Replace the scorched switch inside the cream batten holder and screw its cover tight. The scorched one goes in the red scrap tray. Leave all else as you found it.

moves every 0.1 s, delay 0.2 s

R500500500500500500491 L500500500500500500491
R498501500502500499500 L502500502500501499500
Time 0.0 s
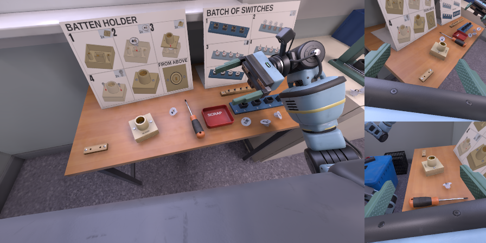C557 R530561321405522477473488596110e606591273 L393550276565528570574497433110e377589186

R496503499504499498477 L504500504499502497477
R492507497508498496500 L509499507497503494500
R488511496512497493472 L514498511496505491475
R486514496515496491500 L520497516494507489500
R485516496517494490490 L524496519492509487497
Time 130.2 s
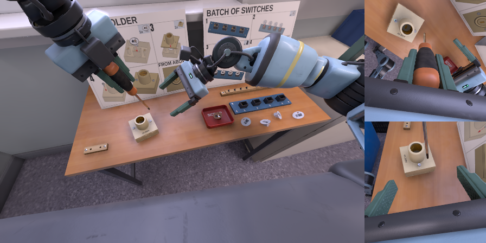C557 R485581322424561478461484591107e594551300 L461554311516598515556479580029e387507264

R492516497492495498500 L489496491492485508500
R496509498496497499500 L494497495496492505500
hold
hold
L500501500500500500500
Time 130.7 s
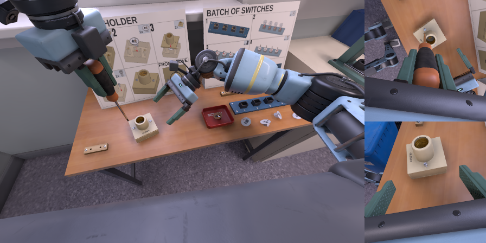C557 R481591320429557460451500587108e585557302 L455552306500600500530500595029e390505266

hold
hold
R496503499 L501502501500499500500
R492506496 L502506501500498500500
R485512493 L502511502500498500500
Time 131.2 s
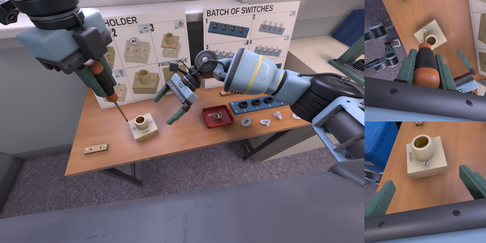C557 R481591320429558460451500587108e585557302 L455552306500600500530500595029e390505266

R481516491499499500500 L502514502500498500500
R480518490e484508501 L501515501
R483517492e487506501 L500515500
R489513494 L500512500
R494509497 L500507500
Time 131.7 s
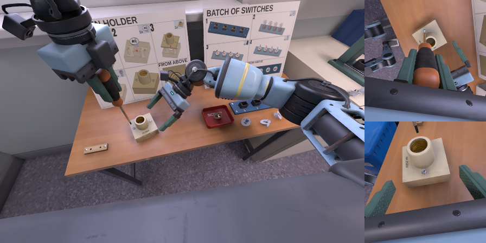C557 R473597317429557459450500587108e579561302 L455558307500600500527500596029e390507267

R498504499 L500502500
hold
hold
R501500501500500500469
hold
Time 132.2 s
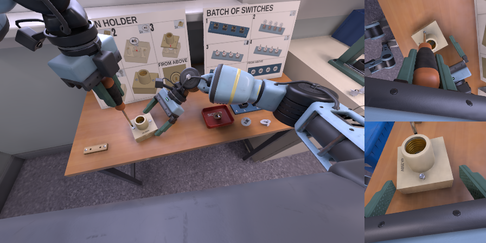C557 R470601315429557459450500587108e577562302 L455562307500600500527500596029e389509268

R500500500
hold
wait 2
L500501500
L500503500
L500504500
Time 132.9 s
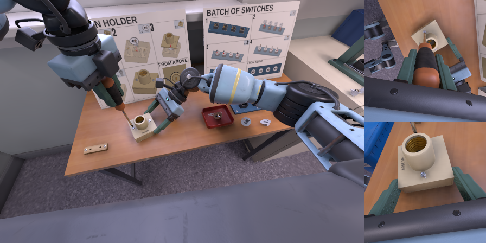C557 R470601315429557459451500587086e577562302 L455562307500600500527500596029e389509268

L500505500
L500505500
L500505500
L500505500
L500500500
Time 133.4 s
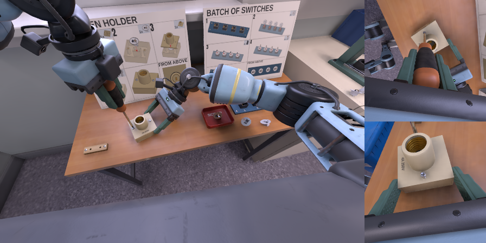C557 R470601315429557459450500587086e577562302 L455564307500600500527500596029e389510268

hold
hold
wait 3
L500502501
L500504501500504499500
L500504500501524499500
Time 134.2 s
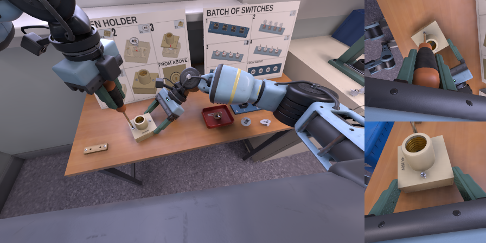C557 R470601315429557459450500587086e577562302 L455564307500600500527500596029e389510268

L501504499501545499500
L501504499501556499500
L500504499501558499500e497509501
L500504500501559499500e497509501
L499504500501559499500e497509501
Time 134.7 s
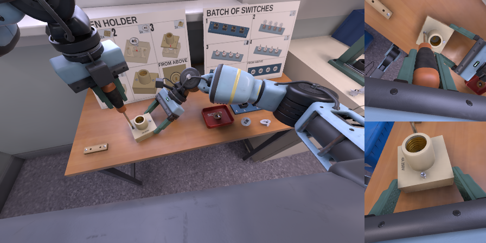C557 R470601315429557459451500587086e577562303 L455564306500600500587500550029e388514269

L499504500501559499500
L499504500501558499500
L499504500501559499500
L499504501501559499500e498509501
L499504501501558499500e497508500
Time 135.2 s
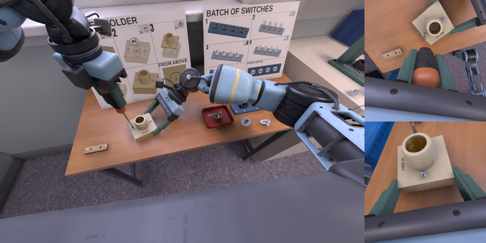C557 R470602315429557459451500587086e576563303 L455564306500600499584500446029e388519270

L499504501501558499500e498510501
L499504501501559499500e498510501
L499503502501559499500e498510501
L499503502501559499500
L499503502501558499500
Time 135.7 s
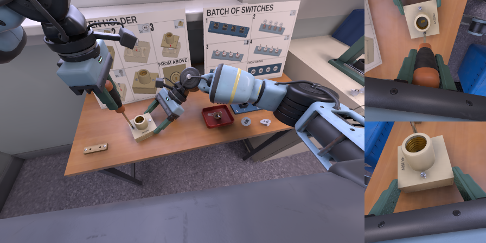C557 R470601315429557459451500587086e577562303 L454564306500600499502499400029e387522271

L500503502501558500500e499507501
L500502503501559500500
L500502503501559500500
L501502502501558499500e500505501
L501502502502558499500
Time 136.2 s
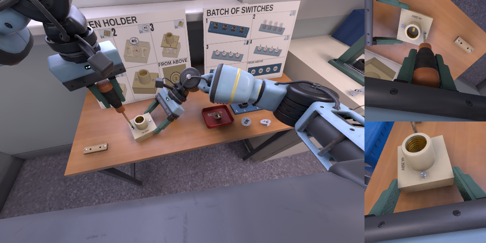C557 R470601315429557459451500587086e577562303 L454564307500600499407500462029e388527272

L501501502502555499500
L501498502501535500500e500498500
L501494501501509500500e500487498
L500493500501478500500e498485495
L499496499501454500500e497488495
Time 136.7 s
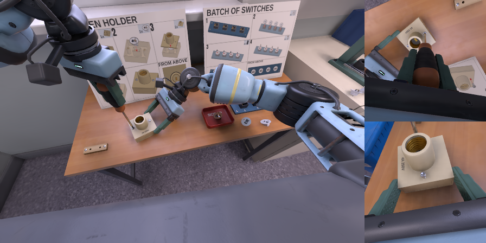C557 R470601315429557459451500587086e577562302 L454563307500600499405500533029e388526272

L499500499500444500500e498490496
L499500499499442500500
L500500498499442500500
L500500498500442500500
L500499498500443500500e500491497
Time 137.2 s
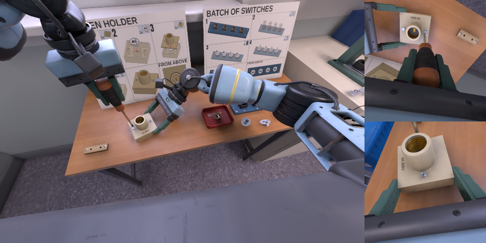C557 R470602315429557459450500587086e576563302 L454563307500600500421500439029e387522271

L500500499500442500500
L501500499500442500500
L501499499499442500500e500490497
L501499499499442500500
L502500499500443500500
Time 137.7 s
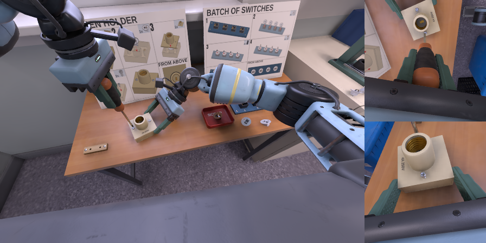C557 R470601315429557459450500587086e577562302 L454563306500600500517500401029e387517269

L502501499500445500500
L501500500500446500500
L501499501500445500500
L502499501500444500500
L501500501499443500500e503490498
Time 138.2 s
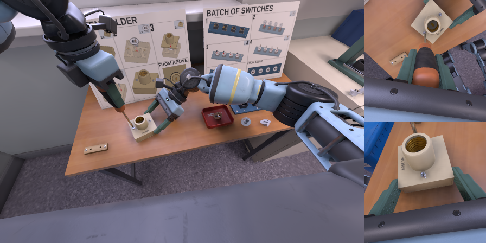C557 R470602315429557459450500587086e576562302 L455563306500600500590500456029e388514269

L501500501499442500500
L501499501500442500500
L500500501500442501500e503489497
L500500501499442500500
L500499501499444500500
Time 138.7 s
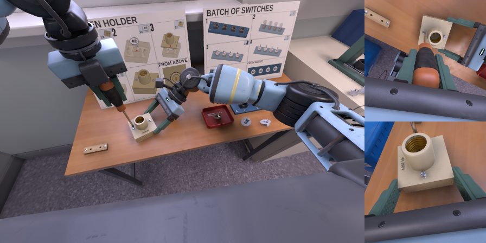C557 R470601315429557459450500587086e577562302 L455563306500600500574500567029e389508267

L500500501500461500500
L500500501500484500500
hold
hold
L498501499
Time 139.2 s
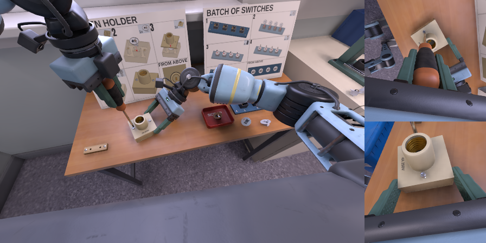C557 R470601315429557459450500587086e577562302 L455562307500600500527500596029e390505266

L497501498
L498501499
hold
hold
hold
L500504500
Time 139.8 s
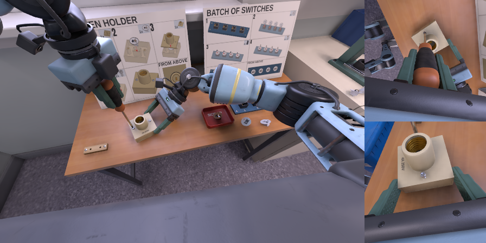C557 R470601315429557459450500587086e577562302 L455563307500600500527500596029e389506266

L500507500500504500500
L500505499500524500500
L500503499501545500500
L500503499501556500500
L500503499500558500500
L499503500500558500500e498510503
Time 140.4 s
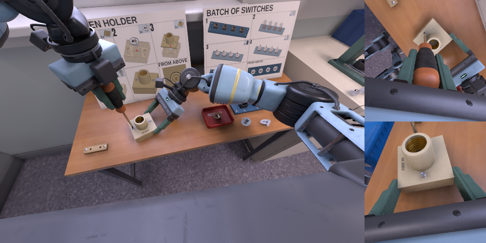C557 R470601315429557459451500587086e576562303 L455564306500600500566500575029e388510267

L499503500500559500500
L499503500501559500500
L499503500501559500500e498510502
L498503500501559500500
L498503500501559500500
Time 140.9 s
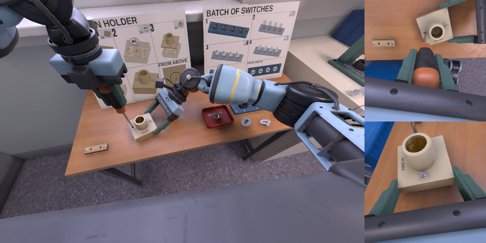C557 R470602315429557459451500587086e576563303 L455565306500600500599500486029e388515269

L498503501501558500500e498508501
L499503501500558500500
L499503501501558500500
L499503501501558500500e500508502
L499502501501559500500
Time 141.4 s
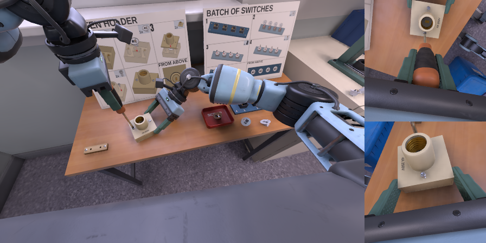C557 R470602315429557459451500587086e576562303 L454565306500600500523500403029e387520270

L499502502501559500500
L499502502501558500500e500508502
L500502502501558500500
L500502501501559500500e501505502
L500502501501559500500
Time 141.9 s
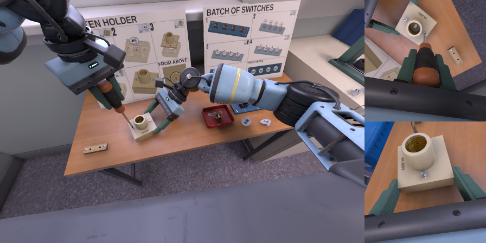C557 R470601315429557459451500587086e577562303 L454564306500600500425500434029e387524271

L500502501501558500500
L501501501501554500500
L500498501500535500500e501500501
L500494501500509500500
L500493500501478500500
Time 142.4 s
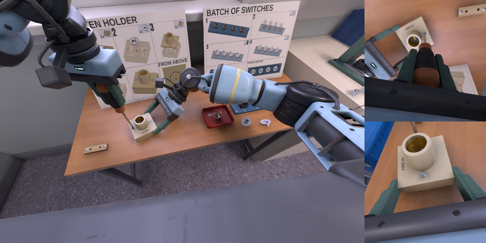C557 R470601315429557459451500587086e577562302 L454564306500600500405500530029e388527272

L500496499500454500500
L499500499499444500500
L499500500499443500500e499491497
L500500499500442500500
L500499499500442500500
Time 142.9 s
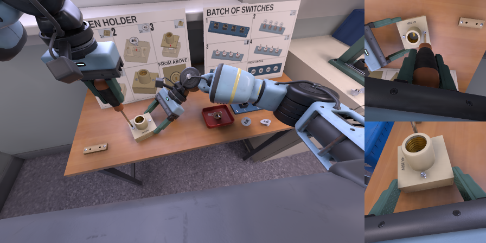C557 R470601315429557459450500587086e577562302 L454562306500600500402500478029e387524271

L500500499499442500500
L500499499499442500500e501491498
L501500499500442500500
L501500499500442500500
L500500499499443500500e501489497
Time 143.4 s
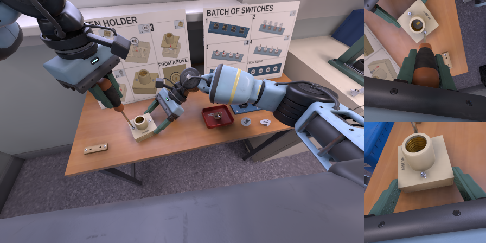C557 R470601315429557459450500587086e577562302 L454563306500600500485500401029e387519270

L501500499499443500500
L501499500500442500500
L501500500500442501500
L501500500500442501500e502490498
L501500500500442500500
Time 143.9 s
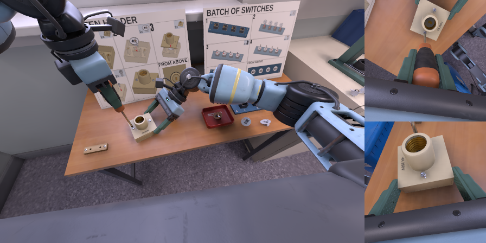C557 R470601315429557459450500587086e577562302 L454563306501600500580500440029e387515268

L501499501500442500500e502489497
L500500501499442500500
L501500501499442500500
L501500501500442500500e503487496
L500499501500443500500
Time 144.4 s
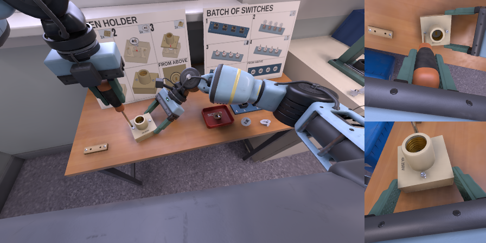C557 R470601315429557459451500587086e577562302 L455563306500600500590500544029e388510267

L500499500500447500500
L500500500500466500500
hold
L500499500499498500500
hold
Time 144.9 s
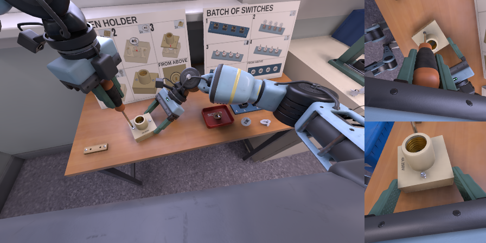C557 R470601315429557459450500587086e577562302 L455563306500600501529499596029e389505266

L500500500500500500500
L500501500
L500505501
L500509501500504500500
L500507500500524500500
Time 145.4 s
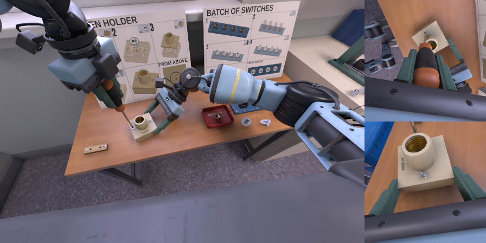C557 R470601315429557459450500587086e577562302 L455563306500600500527500596029e389506266

L500504500501546500500e498507502
L499504500501556500500
L499504500501558500500
L499504500501559500500
L499504500501559500500e497510502
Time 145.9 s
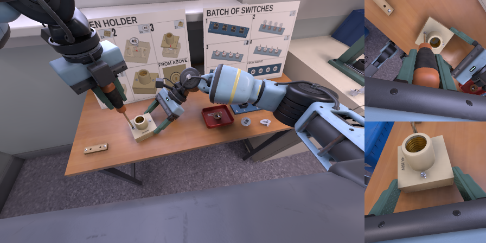C557 R470601315429557459451500587086e576562303 L455564306500600500574500567029e389509267

L499504500501558500500e497508501
L499504500501558500500e498509502
L498503500501558500500e497511502
L498503501501559500500
L498503501501559500500
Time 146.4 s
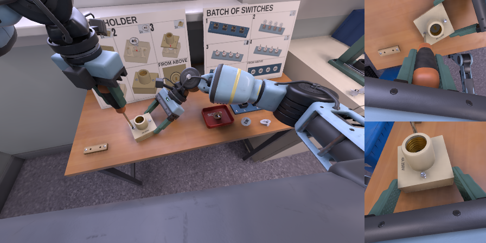C557 R470601315429557459451500587086e577562303 L455564306500600500590500456029e387515269

L499503501501559500500e499509502
L499503501501558500500
L499503502501558500500e499509502
L499503502501558499500
L499503502501558499500e498509501
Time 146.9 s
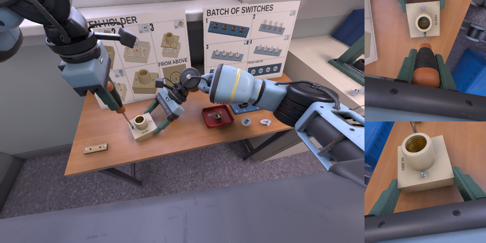C557 R470601315429557459451500587086e577562303 L454564306500600500502500400029e387520270

L499503502501559500500
L500503502501559500500e499506501
L500503502501559500500
L500503502501558500500
L500503501501558499500
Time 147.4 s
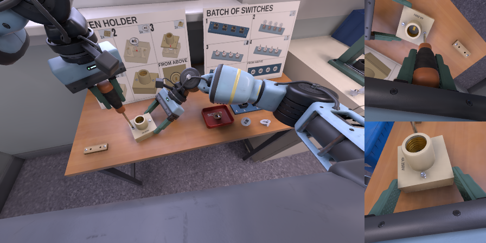C557 R470602315429557459451500587086e577562303 L454565307500600499412500452029e387523271

L500502501501555499500e500505501
L501498501501535500500
L500494501501509500500
L500494500501478500500
L499497499500454500500
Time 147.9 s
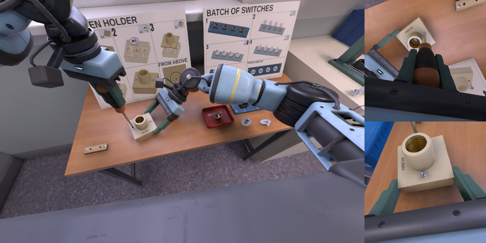C557 R470601315429557459451500587086e577562302 L454564307500600500406500533029e388525272

L499500499499445500500e500493498
L499500500499443500500
L500499500500442500500
L500500499500442500500e499492497
L500500498500442500500
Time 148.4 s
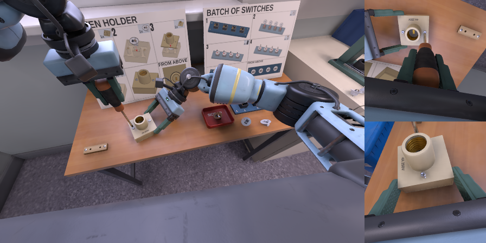C557 R470601315429557459450500587086e577562302 L454563307500600500414500448029e387522271

L500500499499442500500e500490497
L500500499499442500500
L501499499500443500500
L501499499500442500500e500491497
L501500500500442500500
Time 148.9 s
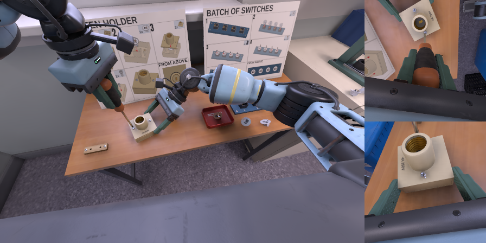C557 R470601315429557459450500587086e576562302 L454563306500600500506500400029e387518269

L501500500500442500500
L501500500499442500500e502489497
L501500500499443500500
L501499500500443501500
L501499500500442501500
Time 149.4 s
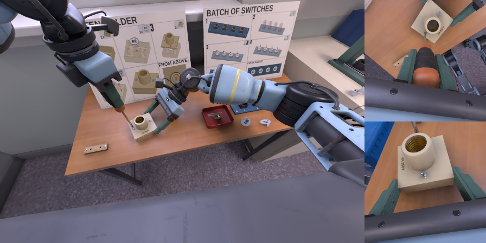C557 R470601315429557459450500587086e577562302 L454563306501600500586500450029e387513268

L501500501500442500500e501489496
L500500501500442500500
L500500501499442500500
L500500501499442500500e503488496
L500500501500446500500
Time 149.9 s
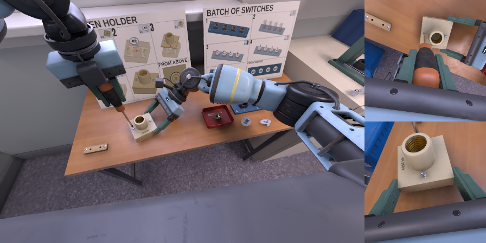C557 R470601315429557459450500587086e577562302 L455563306500600500585500553029e389508267

L500499500500466500500
hold
hold
L500500500500500500500
hold
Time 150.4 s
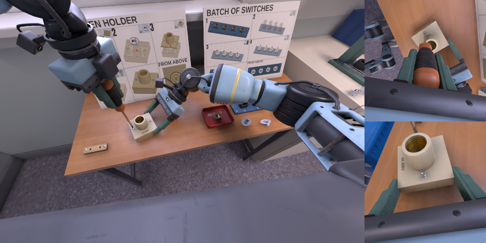C557 R470601315429557459450500587086e577562302 L455563307500600500527500596029e390504265

hold
L500504500
L500508500500504500500e498512505
L500507500500524500500e496519507
L500504500501545500500e497515505
L500504499501556500500e496513503
L500503499501559500500e497512503
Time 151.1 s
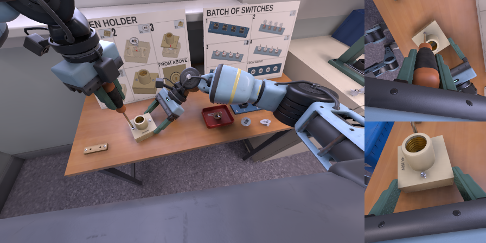C557 R470601315429557459451500587086e577562303 L455565307500600500549500587029e389509267

L499503500500559500500
L499503500500559500500e497510502
L499503500501558500500
L499503500501558500500
L498503500501556500500e497506500
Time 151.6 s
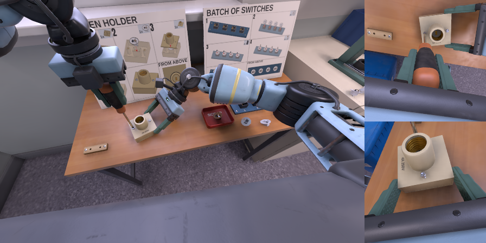C557 R470601315429557459451500587086e577562303 L455565306500600500600500497029e388515269

L498503501501555500500e499500499
L499503501501556500500
L499503501501557500500
L499503501501558500500e499509502
L499503502501558500500
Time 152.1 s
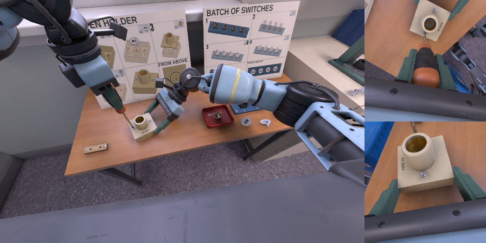C557 R470601315429557459451500587086e576562303 L454564306500600500557500418029e387517269

L499503502501559500500e499509502
L499503502501559499500
L499503502501558499500e499507501
L500503502501559500500
L500503502501559500500
